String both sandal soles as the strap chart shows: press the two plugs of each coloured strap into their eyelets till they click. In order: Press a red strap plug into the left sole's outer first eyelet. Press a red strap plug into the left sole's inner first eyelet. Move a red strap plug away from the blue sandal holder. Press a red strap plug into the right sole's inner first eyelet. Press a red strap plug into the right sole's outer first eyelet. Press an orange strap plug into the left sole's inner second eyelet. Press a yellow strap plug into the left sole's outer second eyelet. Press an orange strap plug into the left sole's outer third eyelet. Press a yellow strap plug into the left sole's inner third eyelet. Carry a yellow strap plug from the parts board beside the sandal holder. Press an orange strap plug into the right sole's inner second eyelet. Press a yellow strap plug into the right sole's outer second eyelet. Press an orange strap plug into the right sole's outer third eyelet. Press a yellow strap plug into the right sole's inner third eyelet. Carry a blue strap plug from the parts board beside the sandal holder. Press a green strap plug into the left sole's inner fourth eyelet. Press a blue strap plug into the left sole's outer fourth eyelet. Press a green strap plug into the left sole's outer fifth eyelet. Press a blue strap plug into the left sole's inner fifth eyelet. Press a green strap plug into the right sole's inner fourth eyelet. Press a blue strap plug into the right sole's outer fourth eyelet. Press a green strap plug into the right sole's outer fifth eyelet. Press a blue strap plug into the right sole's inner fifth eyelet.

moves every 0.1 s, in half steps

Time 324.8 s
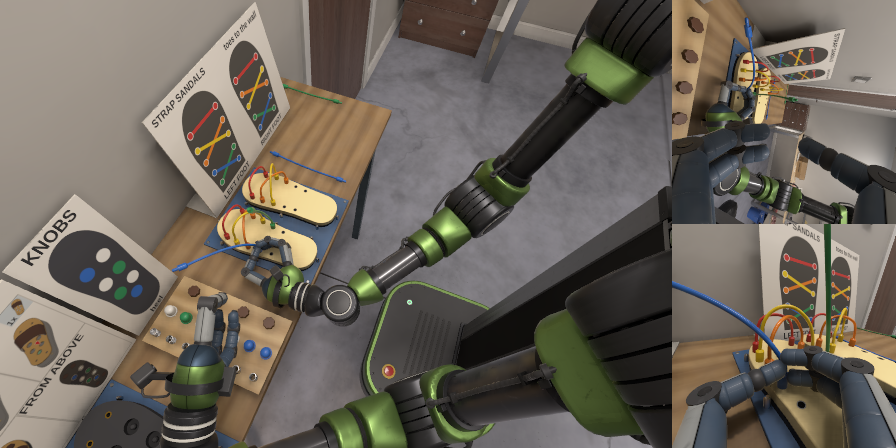C561 R459678336442502582580482557000t500493629i512505631m488509631e574649346 L460631289505534594503406534027t500523629i512478631m488479631e536652254

hold
hold
hold
hold
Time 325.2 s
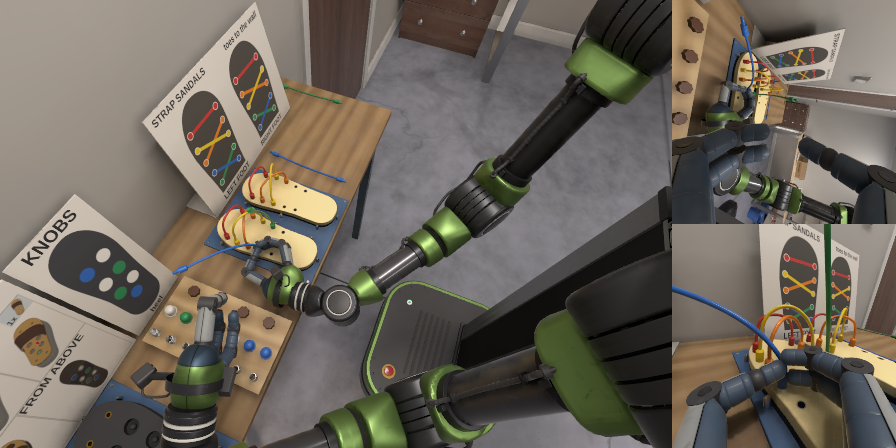C561 R459678336442502582580482557000t500493629i512505631m488509631e574649346 L460631289505534594503406534027t500523629i512478631m488479631e536652254

hold
hold
hold
hold
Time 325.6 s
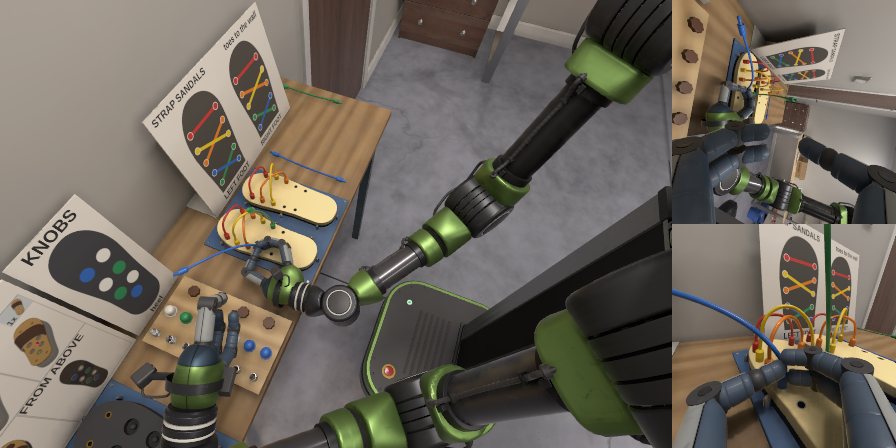C561 R459678336442502582580482557000t500493629i512505631m488509631e574649346 L460631289505534594503406534027t500523629i512478631m488479631e536652254

hold
hold
hold
hold
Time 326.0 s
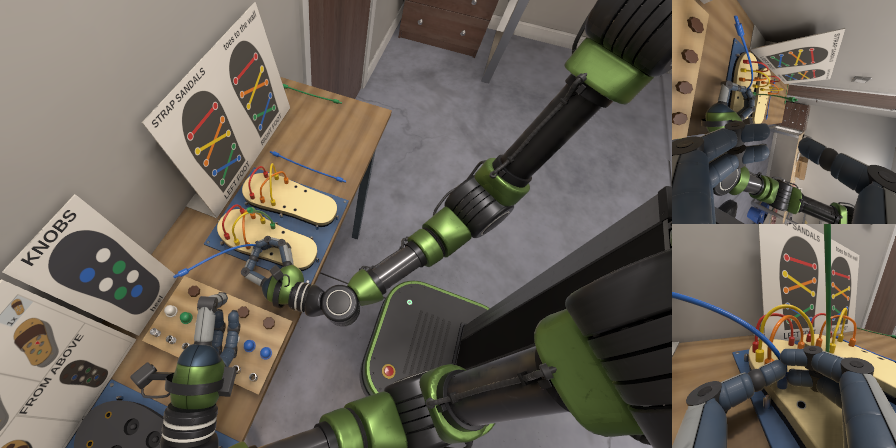C561 R459678336442502582580482557000t500493629i512505631m488509631e574649346 L460630289505534594503406534027t500523629i512478631m488479631e536652254

hold
hold
hold
hold
